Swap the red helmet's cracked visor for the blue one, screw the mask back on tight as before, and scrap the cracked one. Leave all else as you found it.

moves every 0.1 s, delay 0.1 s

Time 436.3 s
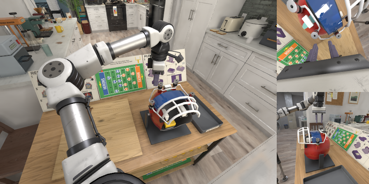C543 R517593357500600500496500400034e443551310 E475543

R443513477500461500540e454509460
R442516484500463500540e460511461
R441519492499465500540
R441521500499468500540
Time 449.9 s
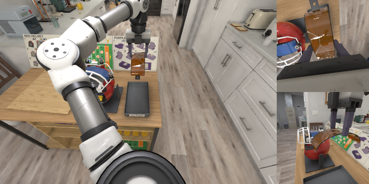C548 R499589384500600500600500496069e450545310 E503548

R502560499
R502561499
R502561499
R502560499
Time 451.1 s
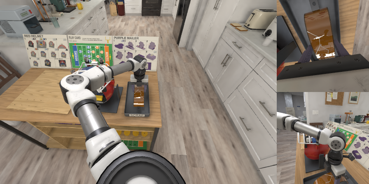C548 R501657383500600499600500496069e445578315 E503548

R500514500
R500510500
hold
R500502500
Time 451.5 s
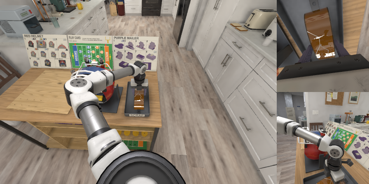C548 R501662383500600500600499496069e446580315 E503548

hold
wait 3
R500501500
R500502500
hold
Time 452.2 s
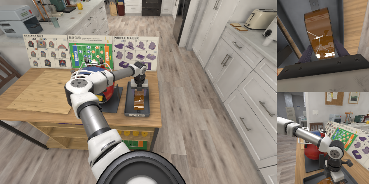C548 R501663383500600500600500496069e446581315 E503548

hold
R500501500500500500517
hold
hold
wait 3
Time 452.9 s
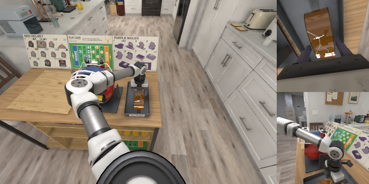C548 R501663383500600500600500496086e446581315 E503548

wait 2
R500494500
R500482499
R500466498
R500454497500500500524
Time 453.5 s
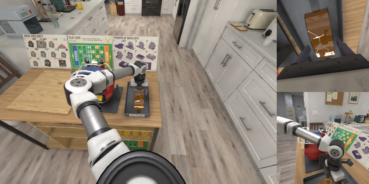C548 R501660383500600500600500496086e446579315 E503548

R500448491e492474491
R500446483e489473487
R500446477e487471483
R500446475e488470483
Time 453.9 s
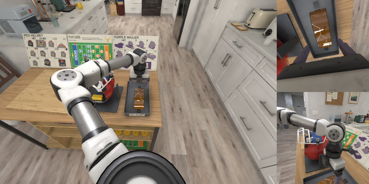C548 R501638379500600500600500496099e442567311 E503548

R500452475
R500457478
R500468483
R500479488
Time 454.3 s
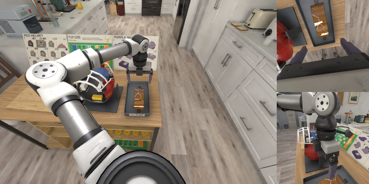C548 R501618369500600500600500496110e438556305 E503548

R500490494
hold
hold
hold
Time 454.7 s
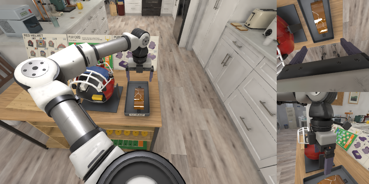C548 R500613366500600500600500496110e437553302 E503548

hold
hold
R500499500
R500498501
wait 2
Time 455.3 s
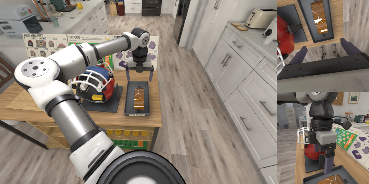C548 R500612366500600500600500496110e437553302 E503548

hold
hold
hold
hold
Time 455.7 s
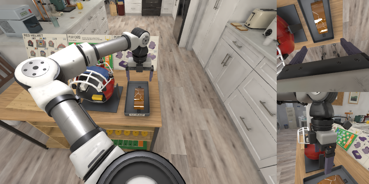C548 R500612366500600500600500496110e437553302 E503548

hold
hold
hold
hold
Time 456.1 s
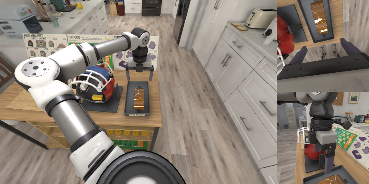C548 R500612366500600500600500496110e437553302 E503548

done
